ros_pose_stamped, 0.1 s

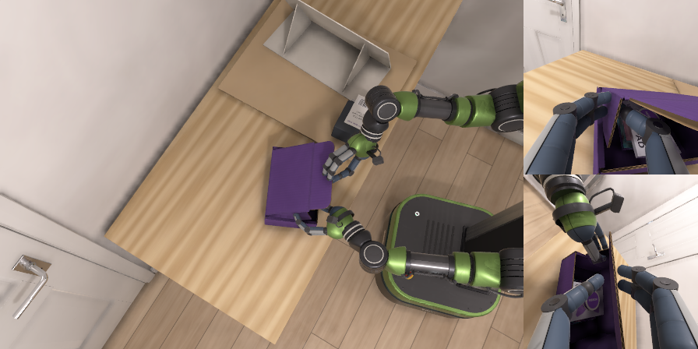R 602 73 1000, 50 78 -38, 54 6 84, 18, tips 0 -18 145, 12 18 146, -12 17 146. L 661 184 926, 94 -4 -33, 0 -99 12, 0, tips 0 7 144, 12 -6 144, -12 -11 146. Base. Camera 679 510 2144, 9 -32 -94, -96 -26 0
right_pose: {position: {x: 0.6015, y: 0.0731, z: 0.9997}, orientation: {x: 0.399, y: 0.728, z: 0.557, w: 0.037}}
right_gripper: {position: 0.0184}
right_thumb: {thumb_x: 0.0000, thumb_y: -0.0184, thumb_z: 0.1452}
right_index: {index_x: 0.0115, index_y: 0.0177, index_z: 0.1463}
right_middle: {middle_x: -0.0115, middle_y: 0.0166, middle_z: 0.1464}
left_pose: {position: {x: 0.6607, y: 0.1839, z: 0.9260}, orientation: {x: 0.815, y: 0.034, z: 0.577, w: 0.049}}
left_gripper: {position: 0.0000}
left_thumb: {thumb_x: 0.0000, thumb_y: 0.0072, thumb_z: 0.1441}
left_index: {index_x: 0.0115, index_y: -0.0065, index_z: 0.1445}
left_middle: {middle_x: -0.0115, middle_y: -0.0107, middle_z: 0.1458}
base: {forward: 0.0000, left: 0.0000, turn_left: 0.000}

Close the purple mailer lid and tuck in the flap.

right_pose: {position: {x: 0.6111, y: 0.0882, z: 0.9919}, orientation: {x: 0.400, y: 0.728, z: 0.556, w: 0.037}}
right_gripper: {position: 0.0108}
right_thumb: {thumb_x: 0.0000, thumb_y: -0.0144, thumb_z: 0.1452}
right_index: {index_x: 0.0115, index_y: 0.0137, index_z: 0.1463}
right_middle: {middle_x: -0.0115, middle_y: 0.0116, middle_z: 0.1464}
left_pose: {position: {x: 0.6614, y: 0.1847, z: 0.9240}, orientation: {x: 0.815, y: 0.031, z: 0.576, w: 0.047}}
left_thumb: {thumb_x: 0.0000, thumb_y: -0.0048, thumb_z: 0.1381}
left_index: {index_x: 0.0115, index_y: 0.0104, index_z: 0.1356}
left_middle: {middle_x: -0.0115, middle_y: -0.0093, middle_z: 0.1453}
base: {forward: -0.0001, left: -0.0001, turn_left: 0.000}
